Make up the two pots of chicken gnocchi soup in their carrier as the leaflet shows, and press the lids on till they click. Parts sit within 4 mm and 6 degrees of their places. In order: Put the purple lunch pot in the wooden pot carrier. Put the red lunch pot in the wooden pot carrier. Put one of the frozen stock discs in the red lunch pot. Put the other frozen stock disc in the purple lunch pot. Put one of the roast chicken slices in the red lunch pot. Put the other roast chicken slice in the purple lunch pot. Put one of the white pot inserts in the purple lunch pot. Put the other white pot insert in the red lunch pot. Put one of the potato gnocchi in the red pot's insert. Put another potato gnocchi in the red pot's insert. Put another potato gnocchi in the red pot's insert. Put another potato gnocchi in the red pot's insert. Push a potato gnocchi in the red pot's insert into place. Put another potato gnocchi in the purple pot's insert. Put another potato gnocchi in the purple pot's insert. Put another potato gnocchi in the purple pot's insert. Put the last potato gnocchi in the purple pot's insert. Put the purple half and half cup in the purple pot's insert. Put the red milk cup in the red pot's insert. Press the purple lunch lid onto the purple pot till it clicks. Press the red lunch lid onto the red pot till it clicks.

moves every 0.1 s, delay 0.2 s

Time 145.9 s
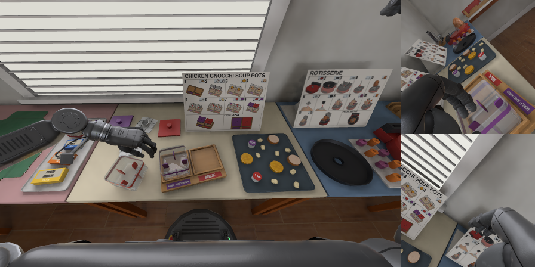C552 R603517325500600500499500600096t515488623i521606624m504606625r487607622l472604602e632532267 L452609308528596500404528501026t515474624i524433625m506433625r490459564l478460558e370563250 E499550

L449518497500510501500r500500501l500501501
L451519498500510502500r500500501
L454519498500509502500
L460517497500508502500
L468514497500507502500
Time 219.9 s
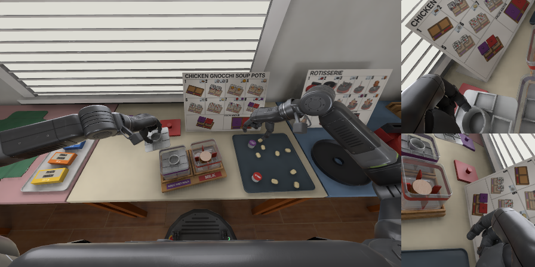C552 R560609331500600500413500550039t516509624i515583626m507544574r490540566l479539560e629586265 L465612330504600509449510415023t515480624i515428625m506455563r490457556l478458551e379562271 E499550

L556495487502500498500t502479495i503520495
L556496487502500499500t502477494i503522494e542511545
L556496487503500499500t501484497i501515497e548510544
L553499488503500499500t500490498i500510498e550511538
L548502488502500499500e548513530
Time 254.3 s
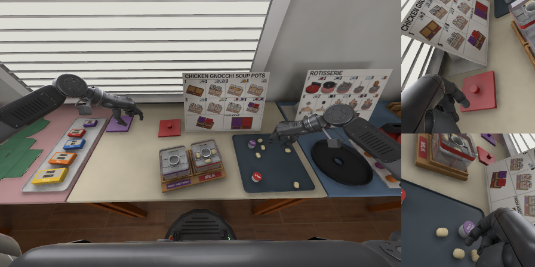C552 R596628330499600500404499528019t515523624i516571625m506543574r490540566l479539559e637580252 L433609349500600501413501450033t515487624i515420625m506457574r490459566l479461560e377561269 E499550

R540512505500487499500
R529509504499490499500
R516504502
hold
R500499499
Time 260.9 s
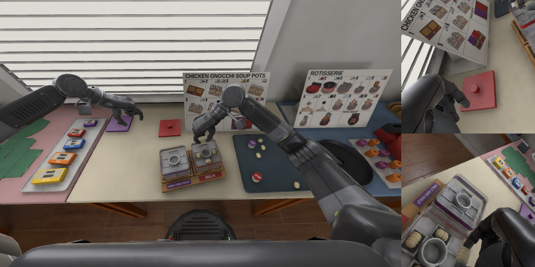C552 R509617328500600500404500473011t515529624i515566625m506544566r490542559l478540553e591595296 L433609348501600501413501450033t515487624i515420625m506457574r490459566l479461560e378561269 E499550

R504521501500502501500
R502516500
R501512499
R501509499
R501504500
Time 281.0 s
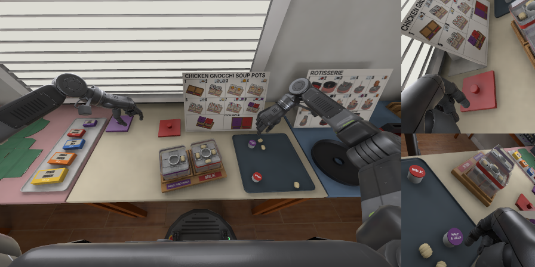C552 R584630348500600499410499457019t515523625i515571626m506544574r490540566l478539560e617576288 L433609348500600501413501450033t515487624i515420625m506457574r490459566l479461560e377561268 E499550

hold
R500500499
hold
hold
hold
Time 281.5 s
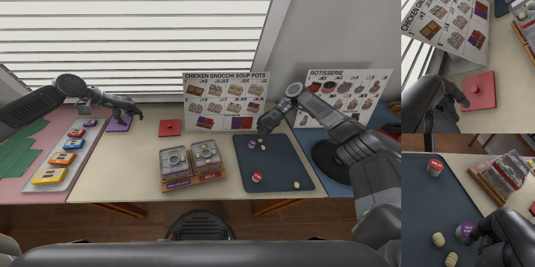C552 R585634348500600499413500451019t515523625i515571626m506544574r490540566l478539560e615578289 L433609348500600501413501450033t515487624i515420625m506457574r490459566l479461560e377561268 E499550

hold
R500499500
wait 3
R499512499501501501500
R499524499e496507501
R500527499501501500500
R500520500501501500500
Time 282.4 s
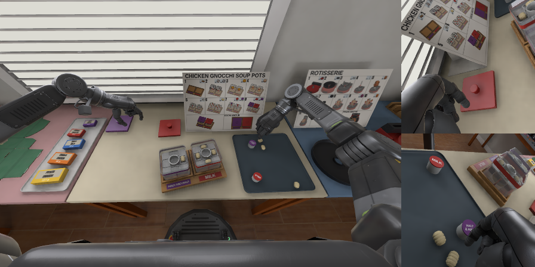C552 R585639348500600500413500451019t515523625i515571626m506544574r490540566l478539560e614579289 L433609348500600501413501450033t515487624i515420625m506457574r490459566l479461560e377561269 E499550

R500511499
hold
hold
Rt500506500i500493500
R501500499500501500500
Ri500492500
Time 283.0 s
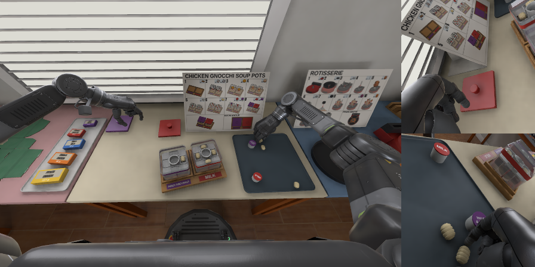C552 R585644349500600501412500452019t515523625i515571626m506544574r490540566l478539560e613581290 L433609348500600501413501450033t515487624i515420625m506457574r490459566l479461560e378561269 E499550

Rt500505500i501493499
Rt500502499
Rt500506498i501492497m500500498r500500498l501501498
Ri501492498m500500497r500500497
R500498499t501508498m500500497l501500497
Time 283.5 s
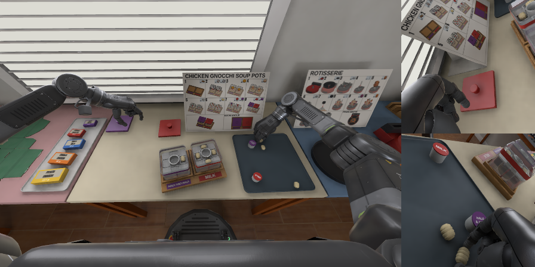C552 R585644349499600500412500453011t515528625i515565626m506544574r490540566l478539560e613581290 L433609349500600501413501450033t515487624i515420625m506457574r490459566l479461560e378561269 E499550

R499488499t501507499m500500497r500500497l500500498
R495476500m500500497r500500497l500500498
R483467501500501500500
R469465502500502500500m500500497r500501498l500501498
R457469503500503500500
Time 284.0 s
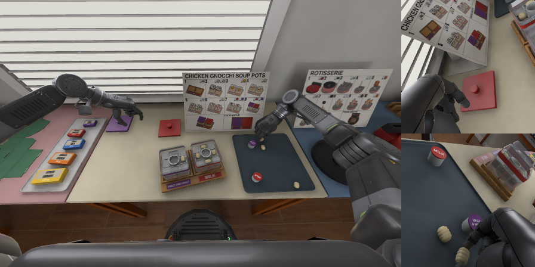C552 R583639349500600501412500453011t515528625i515564626m507544569r491540562l479539556e614579289 L433609348500600501413501450033t515487624i515420625m506457574r490459566l479461560e377561268 E499550

R450478504500503500500e489495511
R445484505500503500500m500500499r499501498l500500499e484497514
R445488504500504500500e481499515
R444489502500504501500e479501514
R445490499500503501500
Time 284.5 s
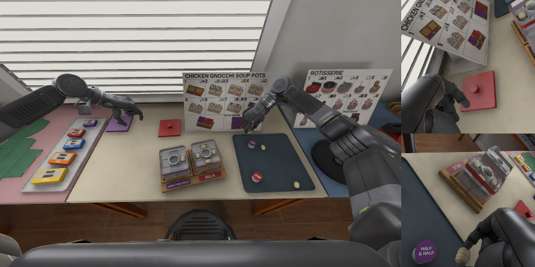C552 R560626351500600500409501458011t515528625i515564626m507544567r490541559l479540554e608576295 L433609348500600501413501450033t515487624i515420625m506457574r490459566l479461560e378561268 E499550

R445490496500503501500
R446490493501503500500
R446489489501503500500
R447490485500503500500e481499510
R448490481500504501500e482498509
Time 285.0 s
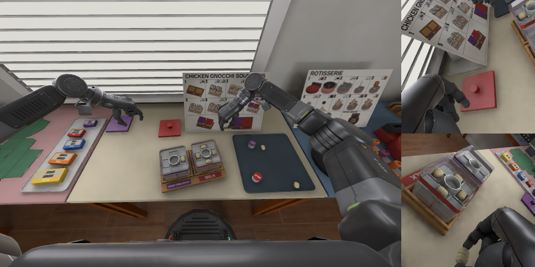C552 R531622350500600501407501463011t515528625i515564626m507544567r490541559l478540554e597578302 L433609348500600501413501450033t515487624i515420625m506457574r490459566l479461560e378561268 E499550

R450490477500504501500
R452490473501503501500
R453491470500503501500
R453491468500503501500
R455491468500503500500
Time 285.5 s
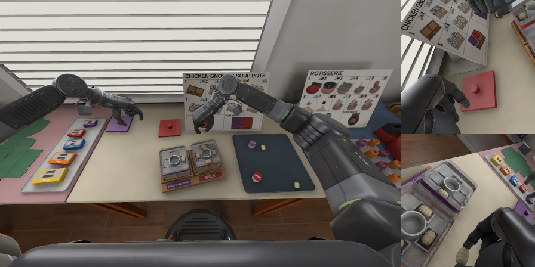C552 R504617339500600501405500469011t515528625i515564626m507544567r490541559l478540554e587578306 L433609348501600501413501450033t515487624i515420625m506457574r490459566l479461560e378561268 E499550

R457494469500503500500e476497507
R459497471500503501500e476497506
R468503477
R479508484500502501500
R491507491
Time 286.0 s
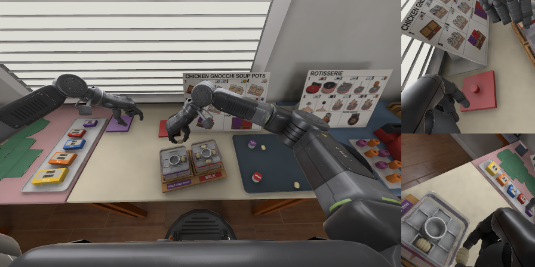C552 R481615324500600500404500474011t515528625i515564626m507544567r490541559l478540554e576577309 L433609348501600501413501450033t515487624i515420625m506457574r490459566l479461560e378561269 E499550

hold
R501499499501500500500
hold
hold
R501512499
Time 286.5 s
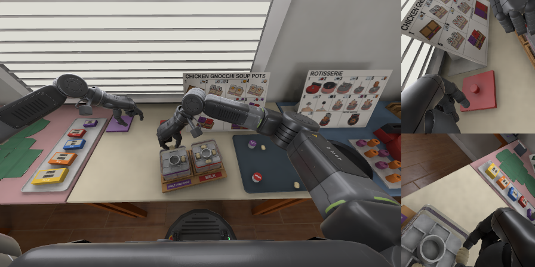C552 R477617321500600501403500475011t515528625i515564626m507544567r490541559l478540554e574579309 L433609349500600501413501450033t515487624i515420625m506457574r490459566l479461560e378561269 E499550

R501524499
R501527498499501500500
R501519498
R501510498
R501503499
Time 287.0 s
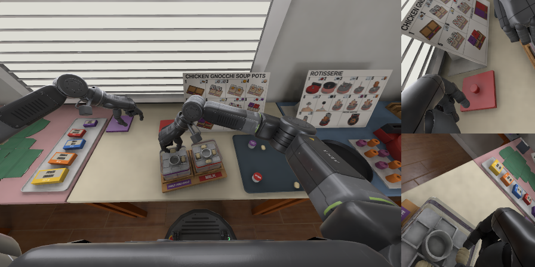C552 R477626321500600500403500476011t515528625i515564626m507544567r490541559l478540554e574584307 L433609349501600501413501450033t515487624i515420625m506457574r490459566l479461560e378561269 E499550

hold
hold
Rt501504499i500497499
Rt500499500i500499500
Ri500501500
Rt500498500i500502500
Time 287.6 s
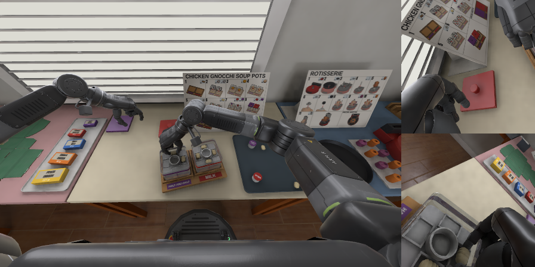C552 R477628321500600500403500476011t515528625i515565626m507544567r490541559l478540554e574584307 L433609349501600501413501450033t515487624i515420625m506457574r490459566l479461560e378561269 E499550

Rt500498500i500503500
R500497499t500497500i500503500
R500485499t500495500i500507500m500500502r500500502l500500502
R501471499500501500500t500497500m500498504l500500503
R504460500501507500500t500499500i500503500m500500506l500500503
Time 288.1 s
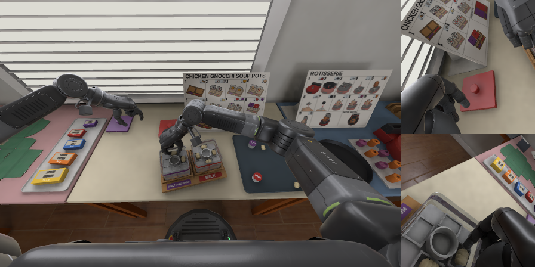C552 R477627321500600500403500476016t515524625i515568626m507544567r490541559l478540554e574584307 L433609349501600501413501450033t515487624i515420625m506457574r490459566l479461560e378561269 E499550

R509458500500514500500i500499500m500500505r500500502
R519463502500518500500r500500502l500500502e523477503
R530472504500519500500m499500502r500500502e532482498
R539484505500519500500r500500502
R543494505500519500500r500500502l501500501
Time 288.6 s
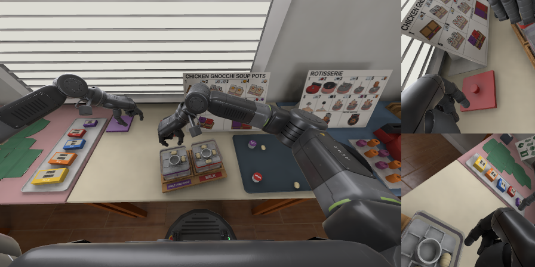C552 R482609322500600500400500496020t515523625i515571626m507543573r490541562l478540557e583573309 L433609348501600501413501450033t515487624i515420625m506457574r490459566l479461560e378561269 E499550

R543504506500519500500r500500502
R542508506500519500500l501499501
R542511506500519500500r500499501
R542512506500519500500r500499501
R542512505500519500500
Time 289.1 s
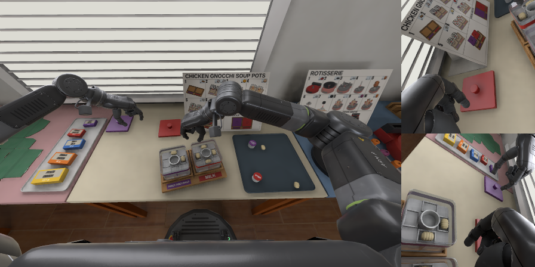C552 R503609325500600500405500530019t515523625i515571626m506543574r490541565l479540559e603574300 L433609348501600501413501450033t515487624i515420625m506457574r490459566l479461560e378561269 E499550

R542512505500519500500
R542512506500519500500e530500474
R542512506500519500500e527497475
R542511506500519499500
R542512505500519499500
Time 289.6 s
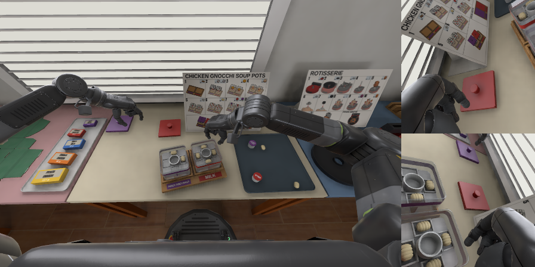C552 R525615328499600500420499561019t515523625i515571626m506543574r490540566l479539559e619575286 L433609349501600501413501450033t515487624i515420625m506457574r490459566l479461560e378561269 E499550

R542512506500519500500
R541512506500519500500
R541511506500519500500
R542512506500519500500
R542512506500519500500
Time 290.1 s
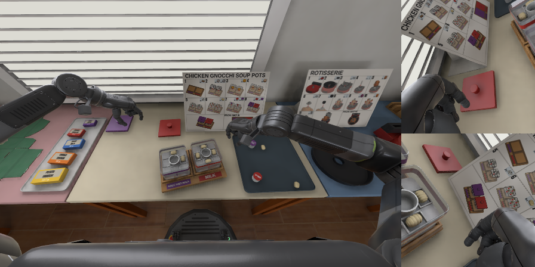C552 R546622332500600500446500584019t515523625i515571626m506543574r490540566l479539559e630574272 L433608349501600501413501450033t515487624i515420625m506457574r490459566l479461560e377561269 E499550

R542512506500520499500
R541511506500519499500
R541512506500519500500
R541512506500519500500
R541512506500519500500
